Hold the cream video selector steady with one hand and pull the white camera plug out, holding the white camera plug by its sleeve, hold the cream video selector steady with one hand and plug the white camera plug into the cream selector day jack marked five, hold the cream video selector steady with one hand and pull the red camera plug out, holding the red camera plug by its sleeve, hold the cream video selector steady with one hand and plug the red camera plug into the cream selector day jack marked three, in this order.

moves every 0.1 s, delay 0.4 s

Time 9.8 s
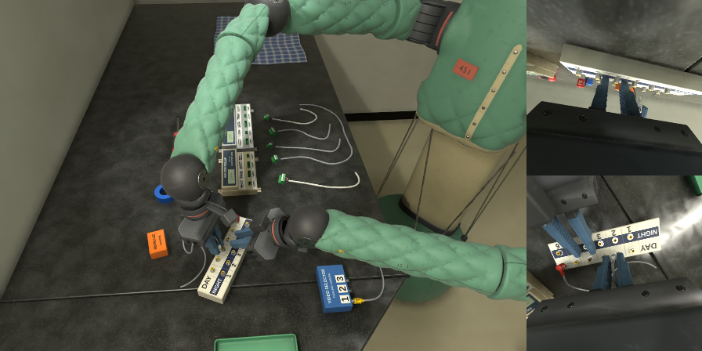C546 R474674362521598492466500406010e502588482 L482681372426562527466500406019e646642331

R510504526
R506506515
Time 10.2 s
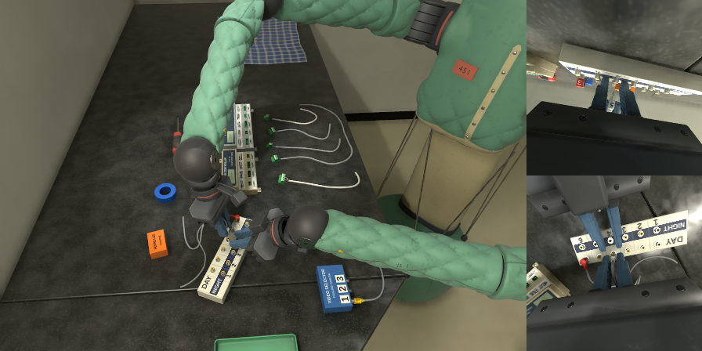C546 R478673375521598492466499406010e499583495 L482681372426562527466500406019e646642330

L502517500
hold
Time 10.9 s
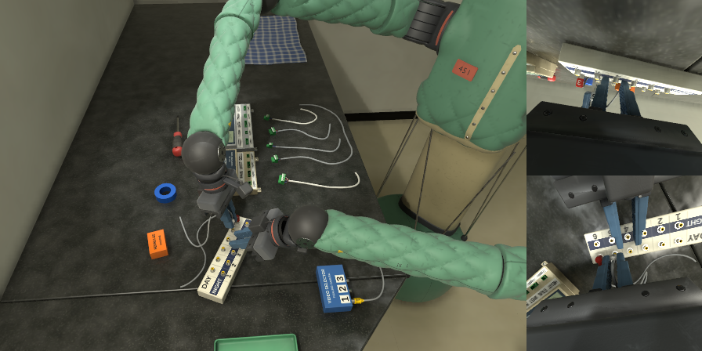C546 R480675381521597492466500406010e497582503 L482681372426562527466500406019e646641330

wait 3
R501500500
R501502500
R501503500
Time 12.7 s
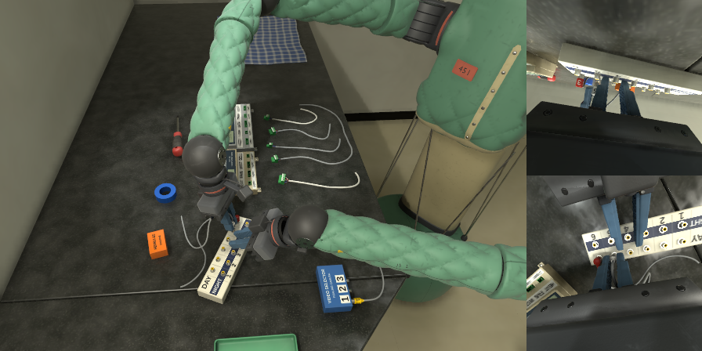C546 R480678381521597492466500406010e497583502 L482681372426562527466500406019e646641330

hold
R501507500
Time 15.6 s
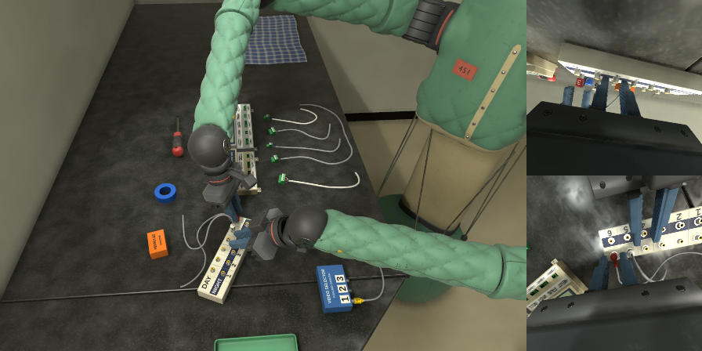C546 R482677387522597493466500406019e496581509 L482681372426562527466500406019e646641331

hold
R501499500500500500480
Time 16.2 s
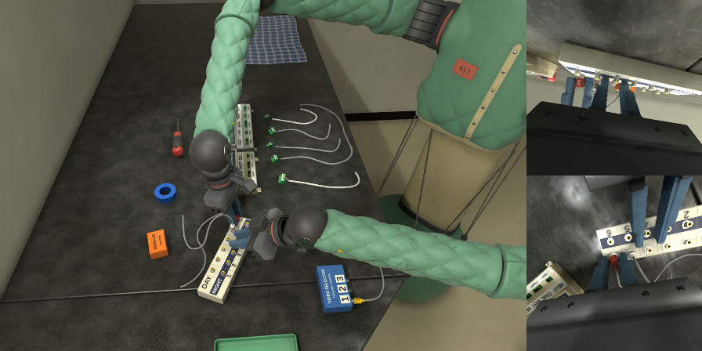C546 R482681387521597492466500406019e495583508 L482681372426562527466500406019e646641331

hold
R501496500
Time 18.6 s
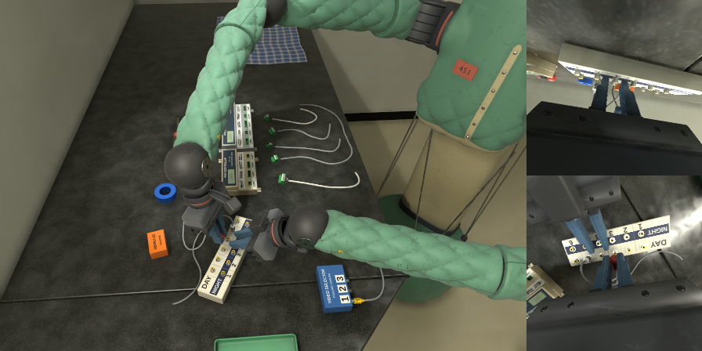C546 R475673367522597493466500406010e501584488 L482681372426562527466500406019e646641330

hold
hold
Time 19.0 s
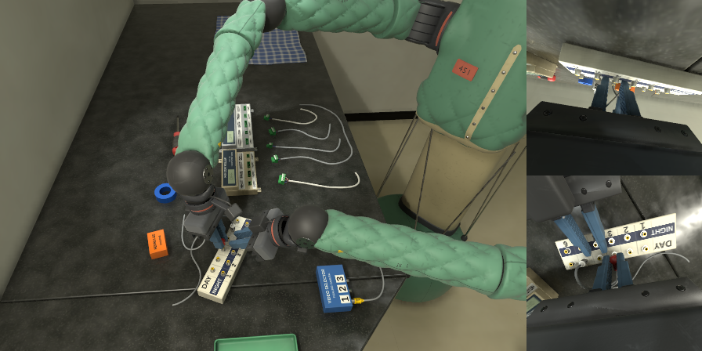C546 R475676367521597492466500406010e500587488 L482681372426562527466500406019e646641330

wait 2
R500501501
R500502501
R500503500
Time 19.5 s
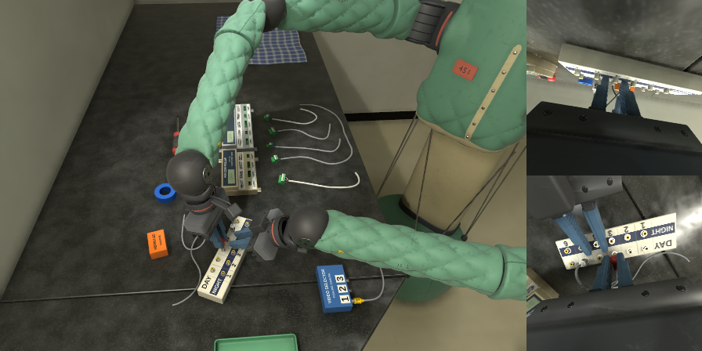C546 R475676367521597492466500406010e500587488 L482681372426562527466500406019e646641330

R501502500
R501503500 L501517501
R501502500
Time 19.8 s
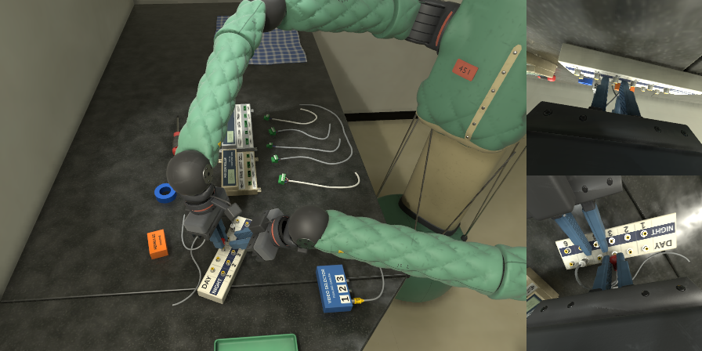C546 R475676367521597492466500406010e500587488 L482681372426562527466500406019e646641330

hold
hold
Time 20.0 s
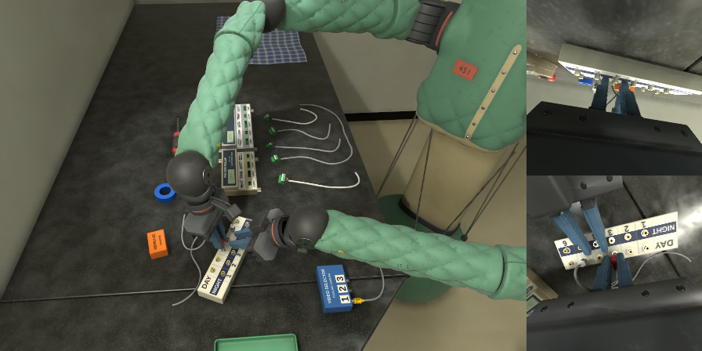C546 R475677367522597492466500406010e500588488 L482681372426562527466500406019e646641330

hold
R501504501e503506490
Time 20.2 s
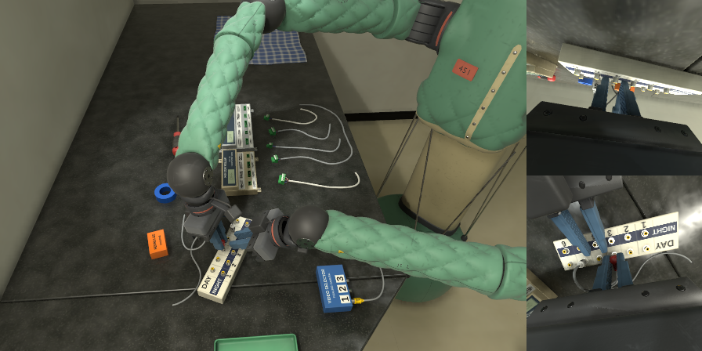C546 R475678367521597492466500406010e500588488 L482681372426562527466500406019e646641330

R501510501
R501512501
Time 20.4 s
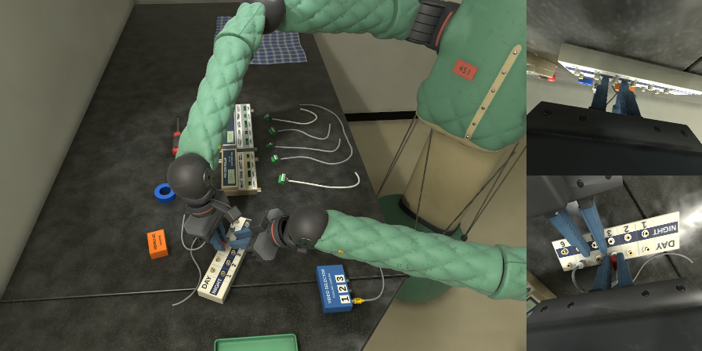C546 R475678367521597492466500406010e500588488 L482681372426562527466500406019e646641330

R501515501
R501515501
R501512501
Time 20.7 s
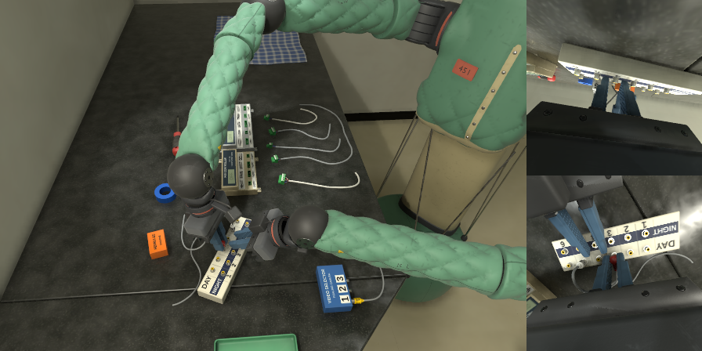C546 R475679367521597492466500406010e500588488 L482681372426562527466500406019e646641330

R501507501
R501504501
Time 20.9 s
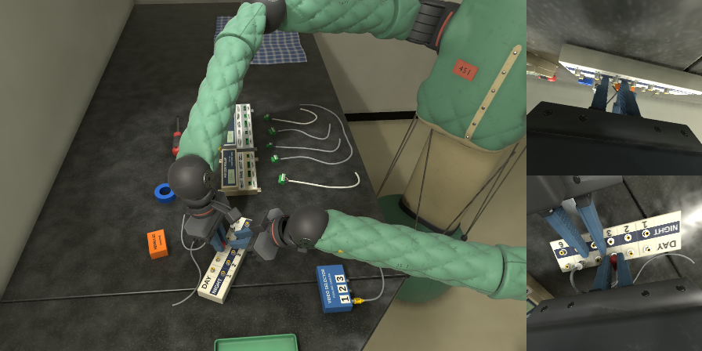C546 R475680367521597492466499406010e500588487 L482681372426562527466500406019e646642331

R501500501 L501517501
R501497501
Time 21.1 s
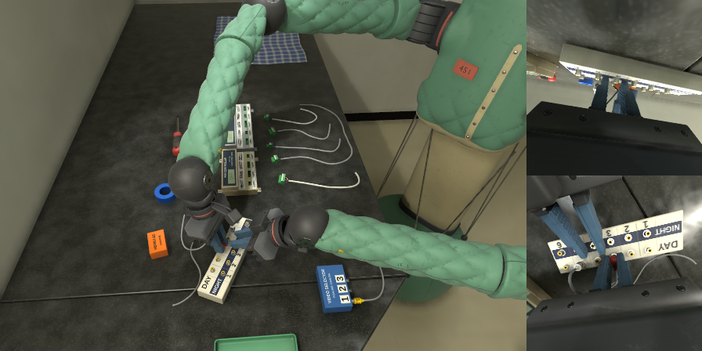C546 R475681367522597492466499406010e500589487 L482681372426562527466500406019e646642331

hold
hold
hold
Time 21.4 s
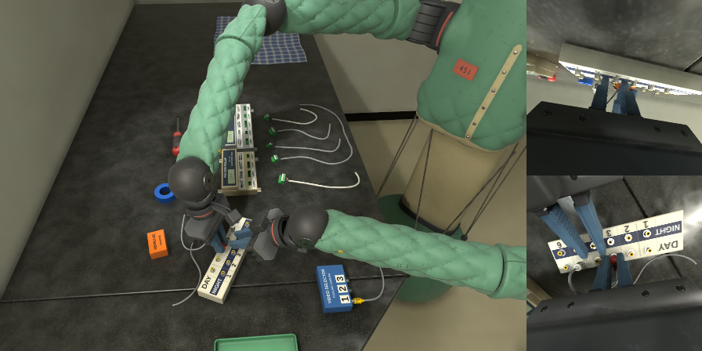C546 R475681367522597492466500406010e500590487 L482681372426562527466500406019e646642331

R501497501500500500513
hold
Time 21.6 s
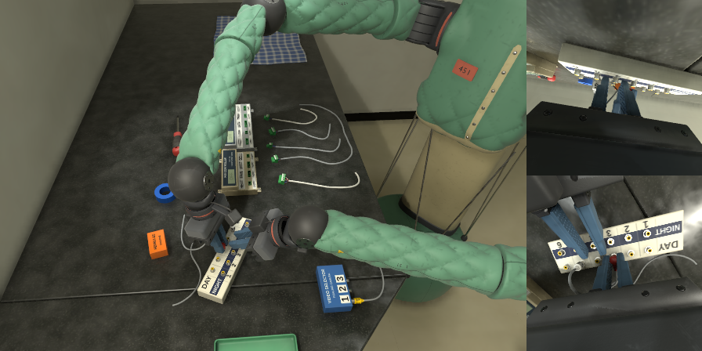C546 R475681367522597492466500406010e500589487 L482681372426561527466500406019e646642331

hold
hold
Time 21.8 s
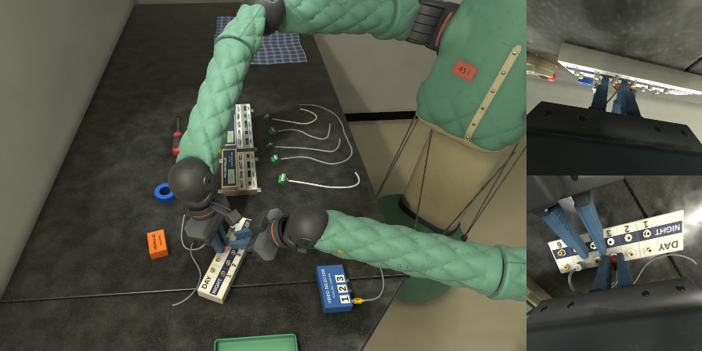C546 R475681367521597492466500406010e500589487 L482681372426561527466500406019e646642330

R500495500 L501512501
R500485500 L501504500
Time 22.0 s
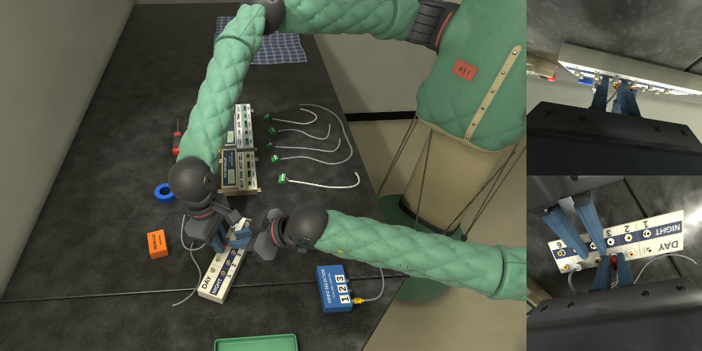C546 R475681367521597492466500406022e500589487 L482681372426562527466500406019e646641330

R501474500 L504493500
R502465501 L509480499
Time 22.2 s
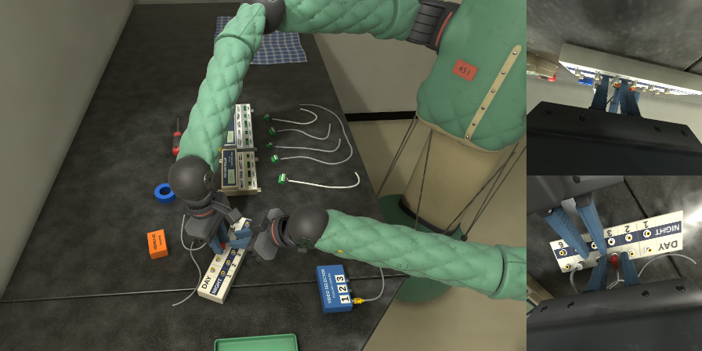C546 R475680367521597492466500406023e500589488 L482681372426562527466500406019e646641330

R502460502e505488494 L516469497
R500456504 L524469494
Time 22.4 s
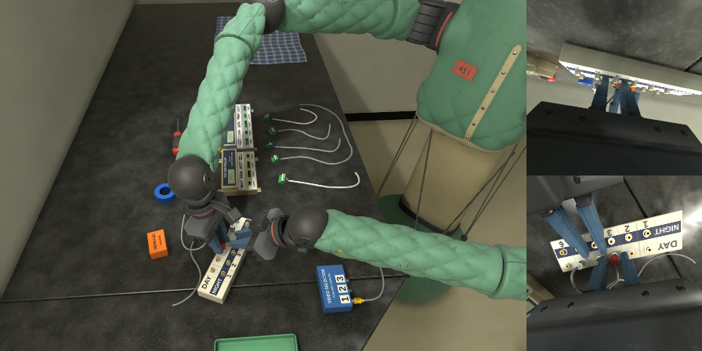C546 R475679367522597492466500406023e500589488 L482681372426562527466500406019e646641330

R497459507 L529474492e517490490
R492465511 L529479491
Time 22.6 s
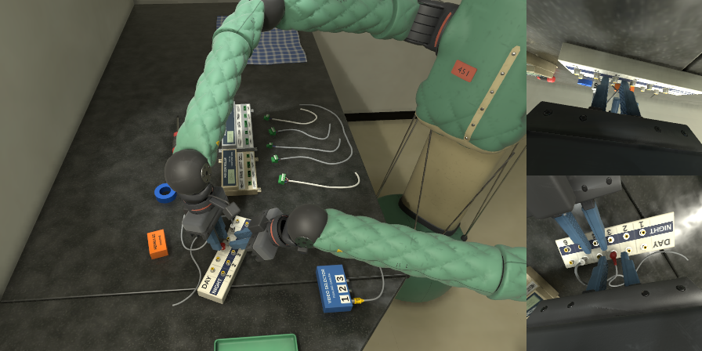C546 R474674367522597492466500406023e500586489 L482680372428564526466500406019e646640330

R489471511 L524482491
R491479509 L518487493
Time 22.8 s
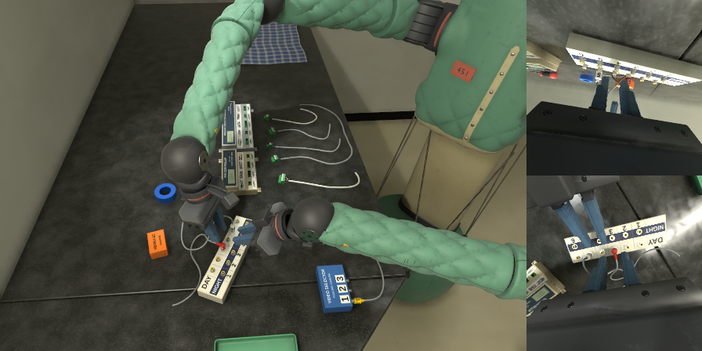C546 R474665367522597492466500406023e501582490 L486673371428564526466500406019e648637328

R495487506 L511492497
L506496499
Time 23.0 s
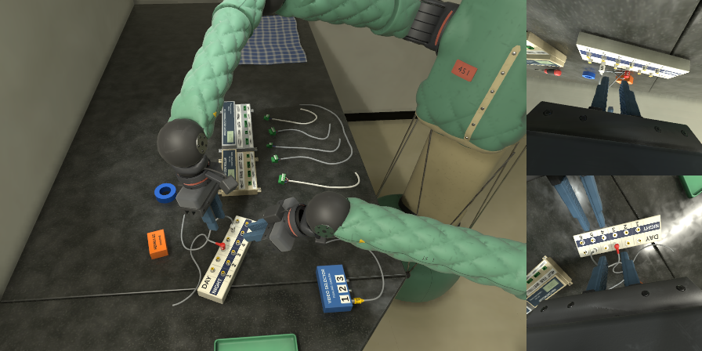C546 R473657369521597492466500406023e501577492 L492668369428564526466500406019e654634325

hold
hold
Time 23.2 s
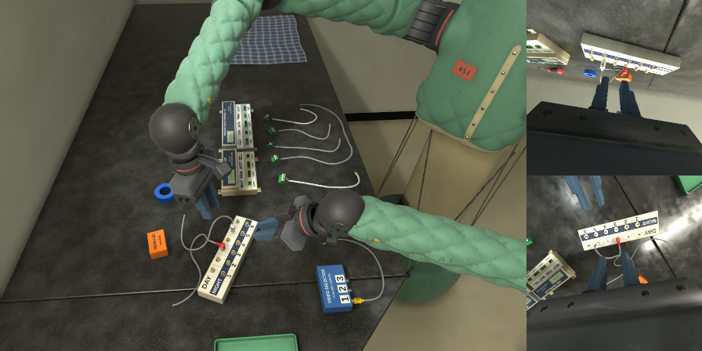C546 R471651371522597492466500406023e501575495 L497664367428564526466500406019e659632323

hold
hold
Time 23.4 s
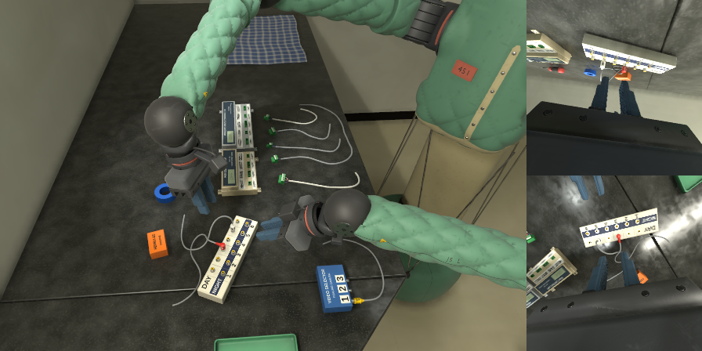C546 R470649372522597492466500406023e501574496 L498663366428564526466500406019e661631322

hold
R503498501
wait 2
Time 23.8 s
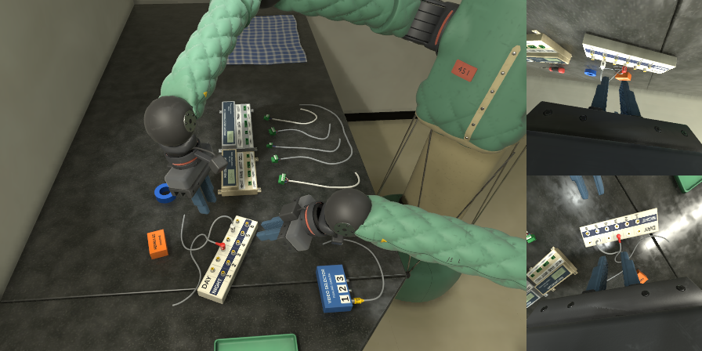C546 R470649372522597492466500406023e501574496 L498663366428564526466500406019e661631322

hold
hold
hold
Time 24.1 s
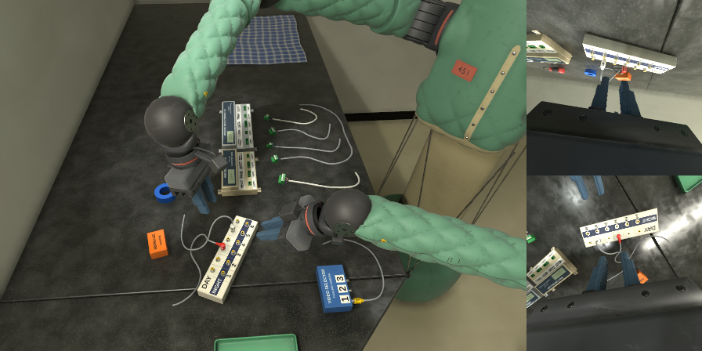C546 R470649372522597492466500406023e501574496 L498663366428564526466500406019e661631322

hold
hold
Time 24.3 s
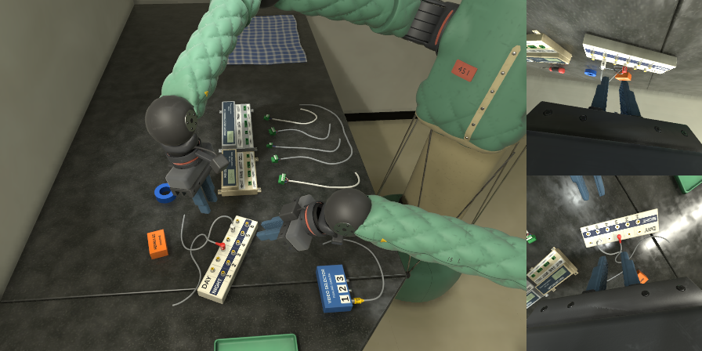C546 R470649372522597492466500406023e501574496 L498663366428564526466500406019e661631322

hold
hold
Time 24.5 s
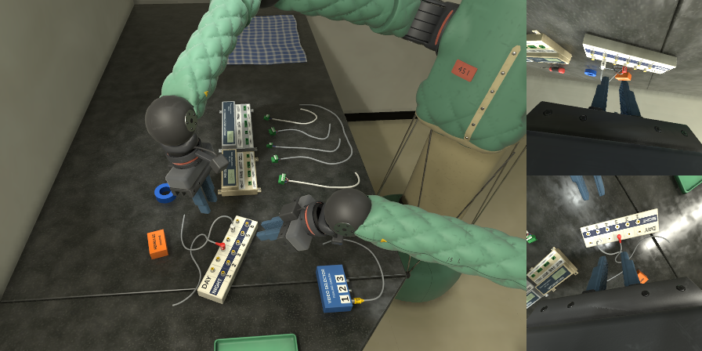C546 R470649372522597492466500406023e501574496 L498663366428564526466500406019e661631322

hold
hold
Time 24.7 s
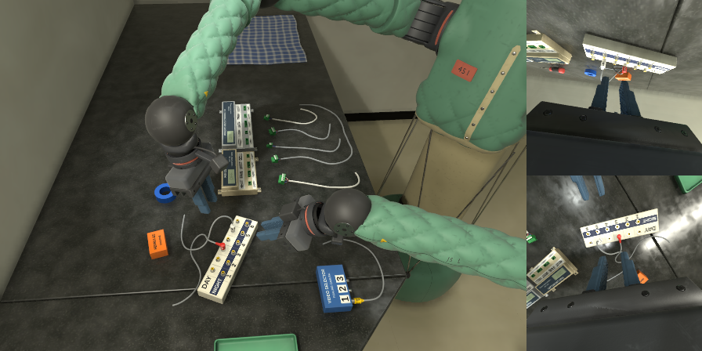C546 R470649372522597492466500406023e501574496 L498663366428564526466500406019e661631322

hold
hold
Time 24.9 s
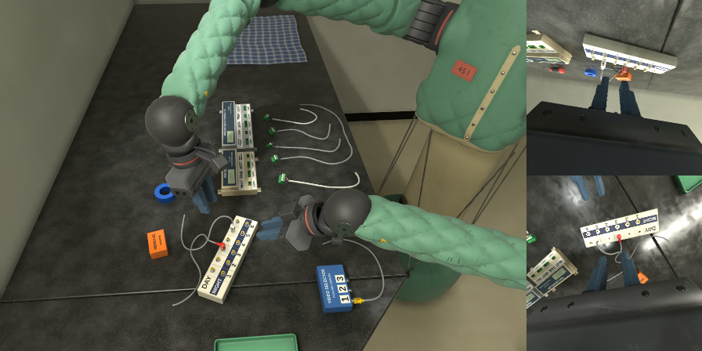C546 R470649372522597492466500406023e501574496 L498663366428564526466500406019e661631322

done
